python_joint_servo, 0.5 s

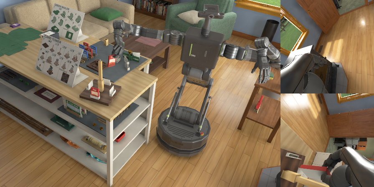R joints 91 83 -59 85 104 -70 -77, 511 -520 294, 57 -31 -76, 43 90 -5, 7, tips 15 36 125, 24 59 125, 7 59 126, -10 43 56, -22 42 51. L joints 112 101 -59 135 88 -108 57, 276 428 294, 0 0 -100, -86 -50 0, 96, tips 15 12 123, 21 -106 124, 4 -106 125, -13 -107 122, -28 -104 102. Torso joints 235. Base. Camera 1920 239 1183, -75 -28 -60, -40 91 7
right.servo_j([1.597, 1.444, -1.023, 1.490, 1.811, -1.215, -1.337])
right.gripper.move(0.007)
right.move_thumb(0.015, 0.036, 0.125)
right.move_index(0.024, 0.059, 0.125)
right.move_middle(0.007, 0.059, 0.126)
right.move_ring(-0.010, 0.043, 0.056)
right.move_little(-0.022, 0.042, 0.051)
left.servo_j([1.950, 1.760, -1.026, 2.353, 1.533, -1.884, 1.003])
left.gripper.move(0.096)
left.move_thumb(0.015, 0.012, 0.123)
left.move_index(0.021, -0.106, 0.124)
left.move_middle(0.004, -0.106, 0.125)
left.move_ring(-0.013, -0.107, 0.122)
left.move_little(-0.028, -0.104, 0.102)
torso.move(0.235)
base.move(0.000, 0.000, 0.000)

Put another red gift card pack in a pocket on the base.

right.servo_j([1.477, 1.301, -1.128, 1.280, 2.083, -1.181, -1.878])
right.gripper.move(0.000)
right.move_thumb(0.017, 0.049, 0.120)
right.move_index(0.023, 0.052, 0.123)
right.move_middle(0.006, 0.052, 0.123)
right.move_ring(-0.010, 0.044, 0.056)
right.move_little(-0.021, 0.041, 0.052)
left.servo_j([1.950, 1.760, -1.026, 2.353, 1.532, -1.883, 1.003])
